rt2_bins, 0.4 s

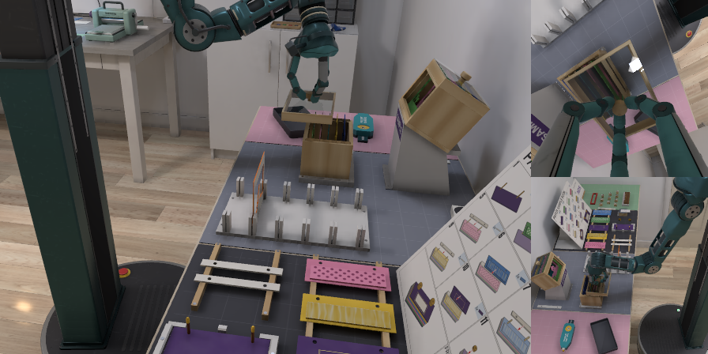R 481 -14 178, -1 0 -100, -32 95 0, 15, tips 0 -17 152, 15 9 152, -12 7 151. Base. Camera 331 -1049 535, 4 87 -49, 100 -3 3

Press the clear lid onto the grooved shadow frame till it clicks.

0 156 112 122 128 128 130 254 128 128 128 128 128 128 128 128 128 128 128 128
